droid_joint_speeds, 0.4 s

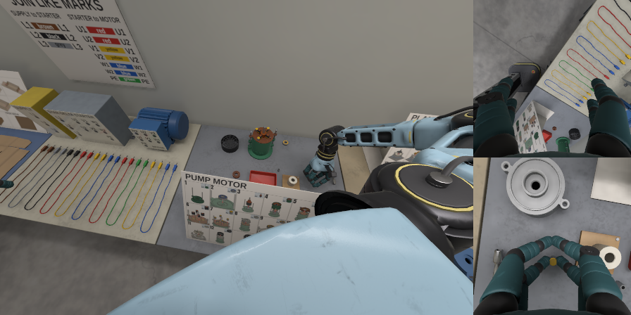R joints 72 91 -117 101 -86 62 120, 231 -457 43, -31 15 -94, 43 90 0, 0, tips 18 -6 130, 19 6 130, -19 13 131, -19 -10 131. L joints 136 82 -123 113 -80 100 29, 399 382 354, 0 0 -100, 100 0 0, 112, tips 19 66 131, 19 -66 131, -19 -66 131, -19 66 131. Torso joints 848. Base. Head -26 57. Camera 116 -31 685, 49 -23 -84, -43 -90 0

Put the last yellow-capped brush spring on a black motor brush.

[0.22, -0.20, 0.39, 0.15, -0.14, 0.69, -0.28, 1.00, 0.001, -0.010, 0.005, 0.000, 0.018, 0.009, 0.000, 0.017, 0.008, 0.000, -0.017, 0.010, -0.01, -0.02, 0.00, -0.01, 0.00, -0.01, 0.00, 0.00, 0.000, 0.000, 0.000, 0.000, 0.000, 0.000, 0.000, 0.000, 0.000, 0.000, 0.000, 0.000, 0.000, 0.000, 0.000, 0.000, 0.00, 0.00]
